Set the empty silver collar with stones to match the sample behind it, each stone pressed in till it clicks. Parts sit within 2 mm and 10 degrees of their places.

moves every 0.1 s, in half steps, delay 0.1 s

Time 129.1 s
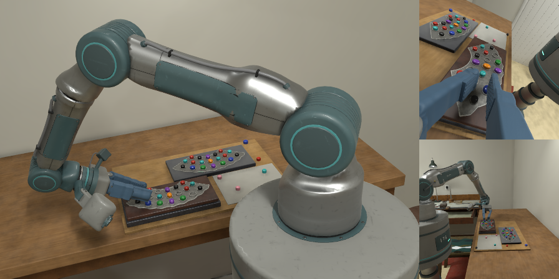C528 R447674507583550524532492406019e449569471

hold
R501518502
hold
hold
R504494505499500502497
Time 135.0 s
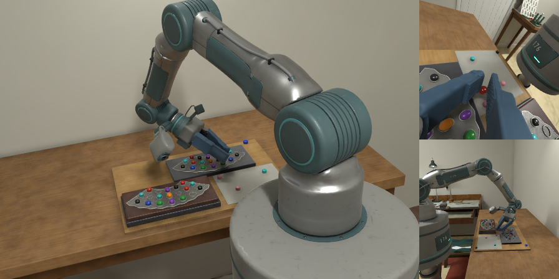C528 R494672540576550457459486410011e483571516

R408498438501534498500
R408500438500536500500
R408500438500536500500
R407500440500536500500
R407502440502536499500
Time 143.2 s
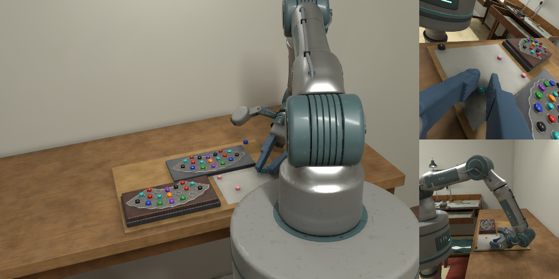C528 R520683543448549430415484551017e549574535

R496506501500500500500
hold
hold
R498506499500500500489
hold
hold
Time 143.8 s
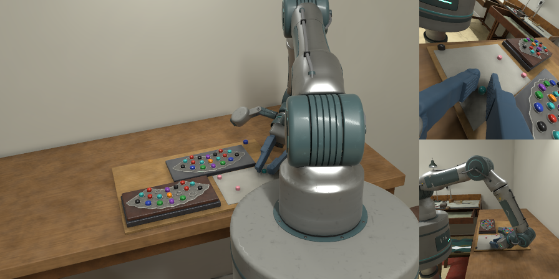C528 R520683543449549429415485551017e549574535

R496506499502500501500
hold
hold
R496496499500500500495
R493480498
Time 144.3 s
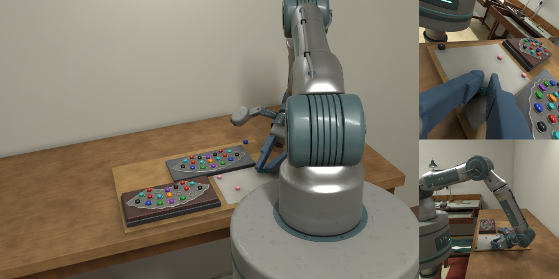C528 R520683543448549430415484551011e549574535

R476464488
R451458475499500498500
R424460462
R409468454499500498500
R400478451498500499500
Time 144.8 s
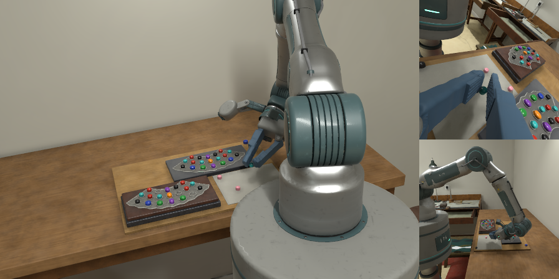C528 R507673536449550430415485551010e540562532

R397486447498500499500
R397492447498500499500
R397494447499502498500
R397498447499502498500
R397498449499502498500
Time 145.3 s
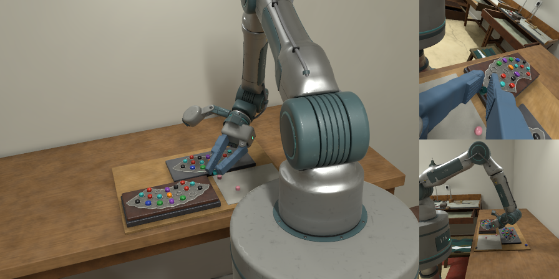C528 R483671524450550429415487551010e526556528

R400504451498500499500
R405510453498500499500
R427516463
R461520482
R489520497500502500500
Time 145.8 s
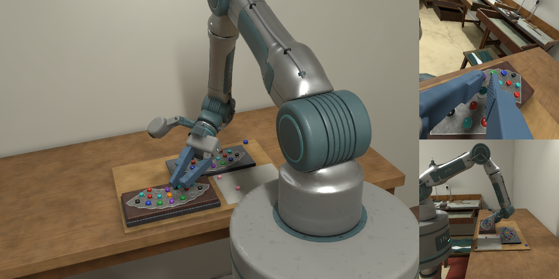C528 R461673512451550428414489550010e507556523

hold
hold
hold
R498506501
R498510501
R500512500
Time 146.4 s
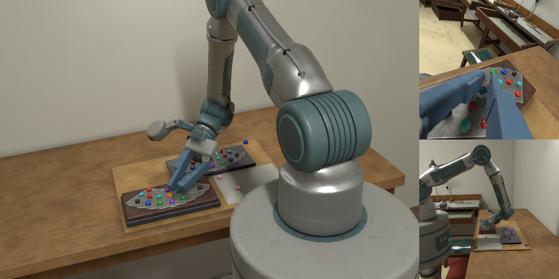C528 R461674513451549428415489551011e507557524

R500512500
R498512501
R498510499
hold
hold
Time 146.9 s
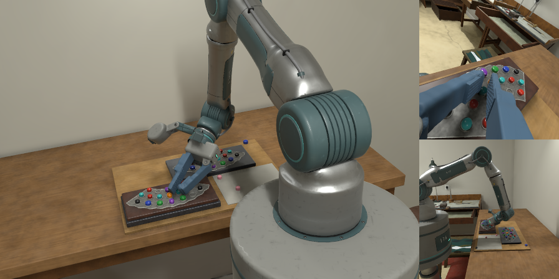C528 R462676513451549428415489551011e507559524

hold
R498504501500500500510
R498504501500500500504
hold
hold
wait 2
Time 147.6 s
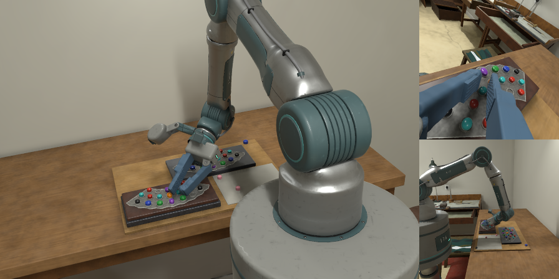C528 R461676513450549429415489551015e507559524

R498498501
R498490501
R504486501
R516486504
R521492506
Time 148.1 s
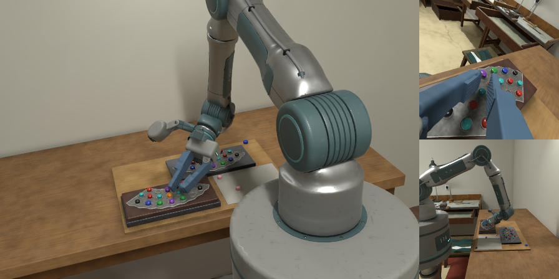C528 R462674513451550429415489551015e508557524

R516502506
R506514500
R499520498
R498520499
hold
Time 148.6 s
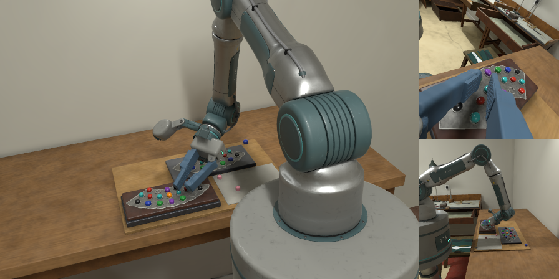C528 R465674514450549428415488551015e510557525

hold
R498494501501500498506
R503474510501502498500
R520466540501508498500
R541476573501514498500
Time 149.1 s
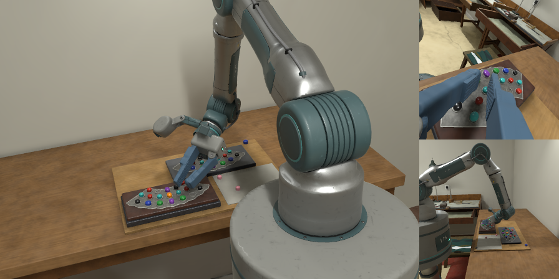C528 R466671515450549429415488552020e511555524

R551488595500518500500
R552496597500520500500
R552504597500520500500
R552508597500518500500
R552510597501518502500
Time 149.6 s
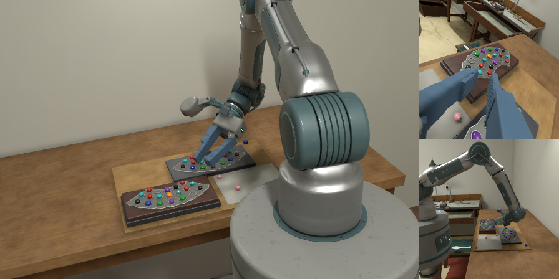C528 R480668541438549439426489566021e528559529

R552510597502518499500
R552512597502520499500
R552512597502518499500
R552516597502518501500
R552516597502520501500
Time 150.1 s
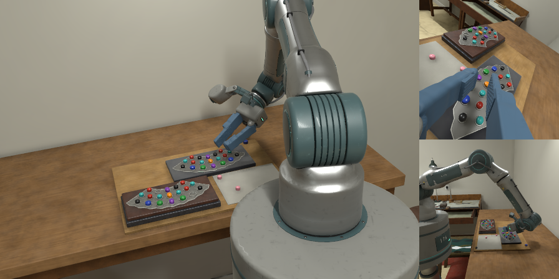C528 R493670563430550448436488576021e538567534

R551518595500520500500
R549520596500520500500
R545526589502520499500
R540532578502518499500
R523530548502512499500
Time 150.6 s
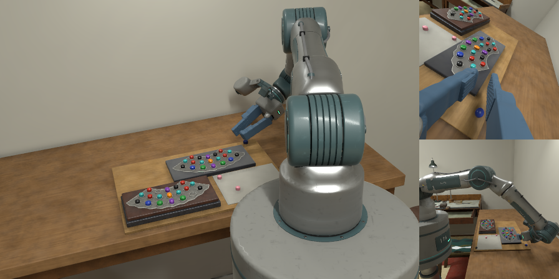C528 R506675587423550461449487585021e549585537

R508528519
hold
hold
R496502499
hold
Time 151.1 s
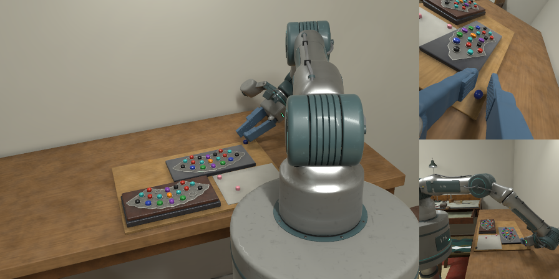C528 R508679591421550464452487587021e551593538

hold
hold
R500510500
R501516502501500502500
R501520502
R499518502
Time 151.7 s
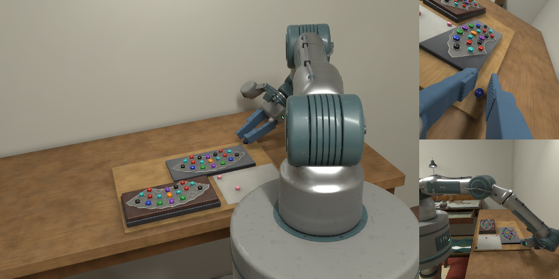C528 R509681592421549464452487587021e551595538

R498516499
R498514499
hold
hold
R498506501500500500488
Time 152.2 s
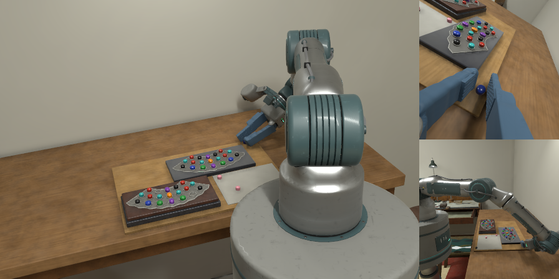C528 R509683592421549464452487587021e552598538

hold
hold
R499506498
R497502497
R496490495
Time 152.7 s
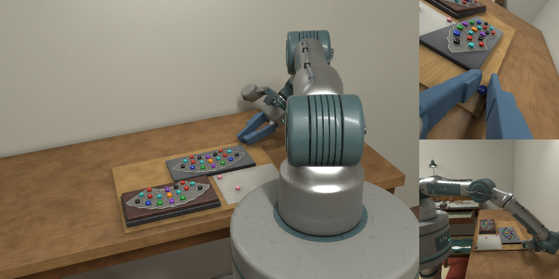C528 R509683592421549464452486587014e552598538

R492472486499498498500
R480460462499492498500
R468460434499484498500
R457468413498480499500
R454474403498478499500
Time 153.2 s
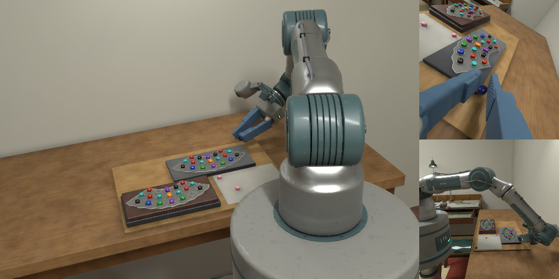C528 R504676583424550459446487583014e549586538

R450482396498476499500
R450486394498476499500
R450490394498476499500
R450492396498476499500
R450494396498476499500
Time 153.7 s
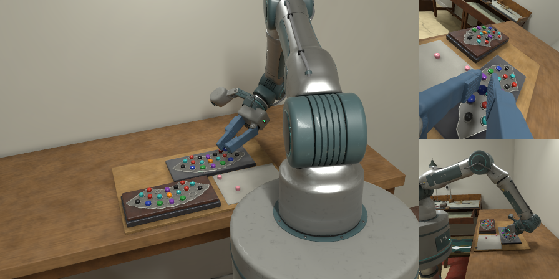C528 R492672557433550444431489572014e539568534

R450496394498478499500
R450498394498478499500
R450500396498478499500
R448502396497476497500
R449504398499476496500
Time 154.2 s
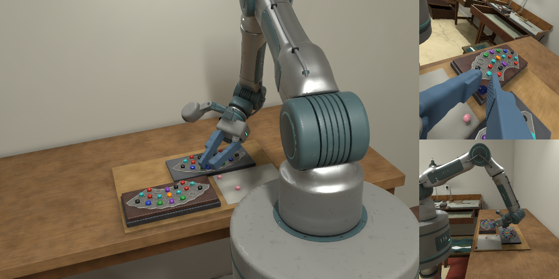C528 R480670530446550432419490558014e525558529

R452506402499476498500
R460510414499480498500
R473516445498488499500
R487520479
R498516501
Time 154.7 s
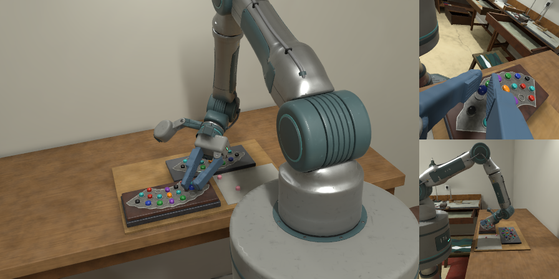C528 R471673510459550424410493544014e510556524

hold
hold
hold
R498508501
R498512501
R498514501
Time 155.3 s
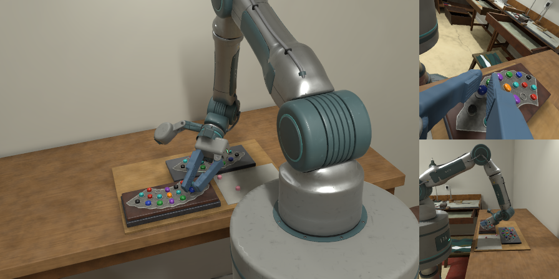C528 R471674511458550424411493544014e510556524

R498512501
R498510501
R498510501
hold
hold
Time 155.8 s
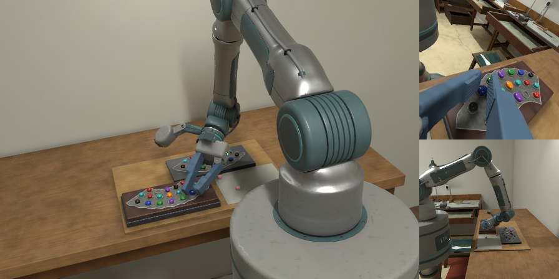C528 R471677511458549424411493544014e510559525

hold
R498502501502498499510
R498502501500498500504
R498502501500500500500
hold
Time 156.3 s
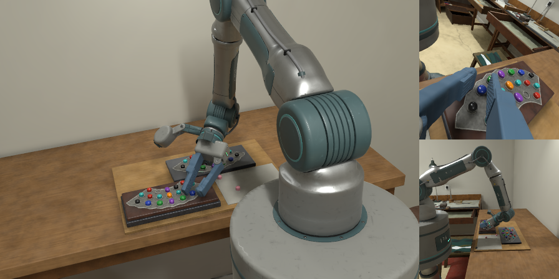C528 R471676511459550423410492543024e510559525

hold
hold
R498498501
R500490500
R504484501
R516484504
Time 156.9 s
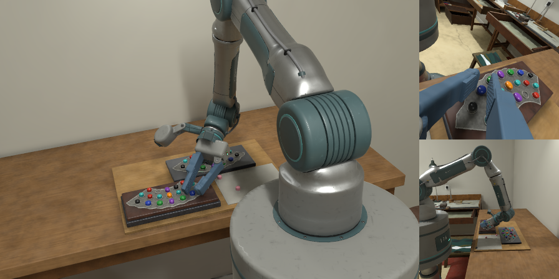C528 R471675511458550424410492544018e510558525

R520492504
R516504504
R504514501
R500520500
R498520499
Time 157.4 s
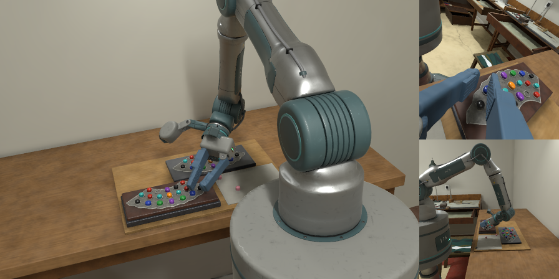C528 R474674512458549424411492544018e513556525

hold
hold
R500498500
R508480500
R538474503502506499500
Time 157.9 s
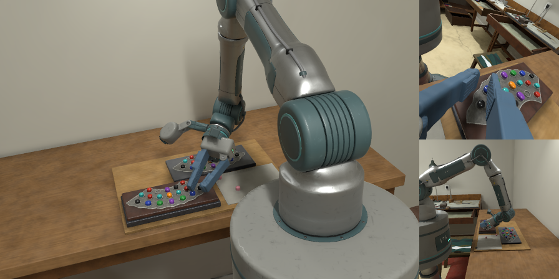C528 R475674512458549424411492544018e513555525

R571482508503510503500
R595494511503512503500
R597502511501512504500
R597506511501512504500
R598510508503512503500
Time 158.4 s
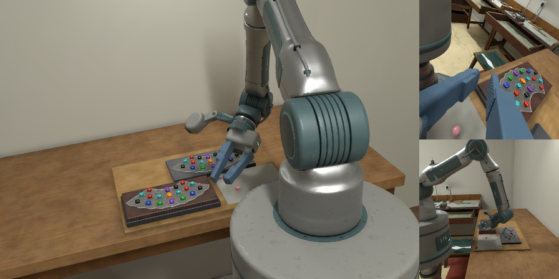C528 R492670514451550428415489551018e528551526

R599512510502510501500
R597514511502510501500
R597516511502510501500
R597518509503512503500
R590522509503510503500
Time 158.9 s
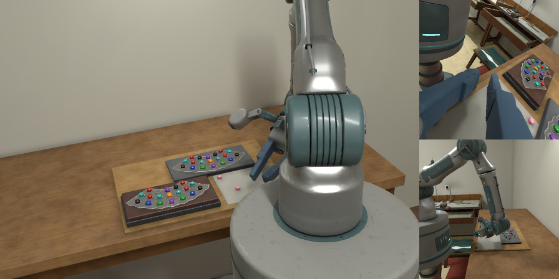C528 R517672516442549435421486560018e551553527

R578528508502510501500
R547528505
R517526501
R498516501
hold
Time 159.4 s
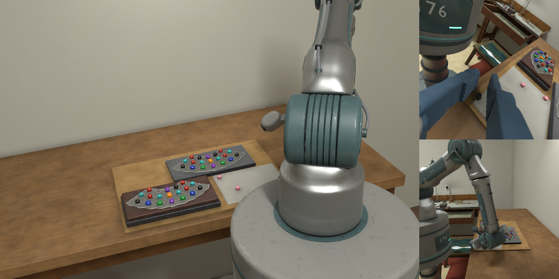C528 R533678518437549440426483565018e566558526

hold
R499510504
R500518506
R500522506
R499518502
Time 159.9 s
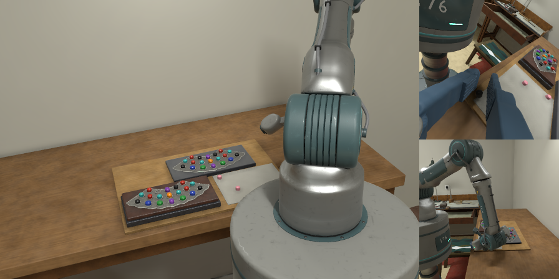C528 R533680518437549440425483564018e566560527

R498516501
R498514499
hold
hold
R500506500500500500489
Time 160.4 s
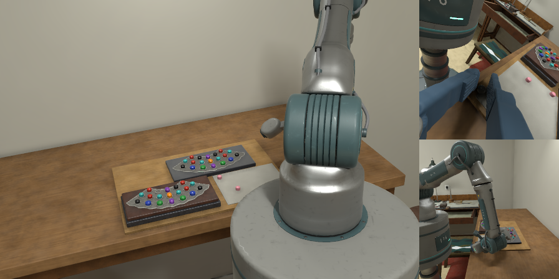C528 R533683519437549440425483564018e566563528

hold
hold
hold
hold
hold
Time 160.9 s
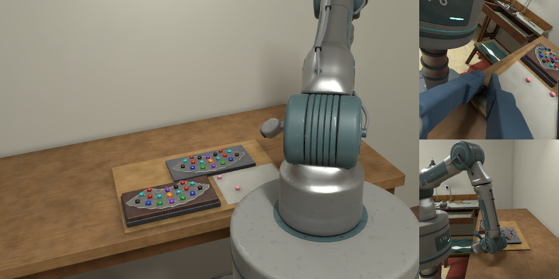C528 R533683519437549440425483564010e566563528

R498502499501500498496
R496490499
R487474500500494500500
R464464498498480501500
R434462497498464499500
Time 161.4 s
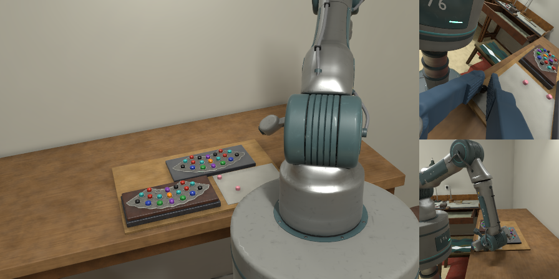C528 R531679519440549437422483560010e562559528

R405468495499448498500
R388474494499436498500
R379482492498432499500
R377486493498434499500
R377490493499436498500
